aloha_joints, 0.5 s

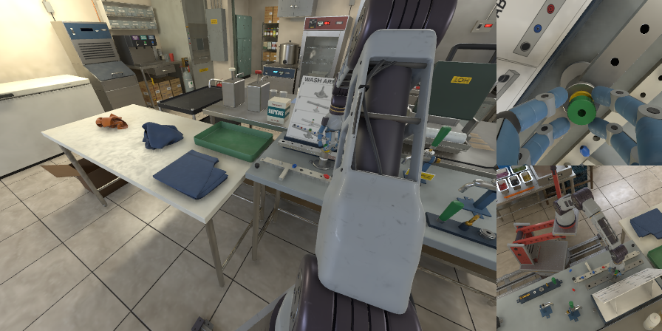R joints 51 39 80 0 60 149, 696 -504 987, 1 -1 -100, -94 33 -1, 24, tips 18 -19 147, 18 21 146, -18 17 145, -18 -19 146. Torso joints 403. Base. Head -31 37. Camera 289 145 1388, 69 -41 -60, -52 -86 0
[0.886, 0.683, 1.396, -0.003, 1.048, 2.593, 0.19, 0.018, -0.019, 0.147, 0.018, 0.021, 0.146, -0.018, 0.017, 0.145, -0.018, -0.019, 0.146, 0.403, 0.000, 0.000, 0.000, -0.541, 0.643]

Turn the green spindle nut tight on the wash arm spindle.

[0.886, 0.683, 1.397, -0.002, 1.050, 1.388, 0.19, 0.018, -0.020, 0.146, 0.018, 0.021, 0.147, -0.018, 0.020, 0.147, -0.018, -0.020, 0.146, 0.403, 0.000, 0.000, -0.001, -0.541, 0.643]
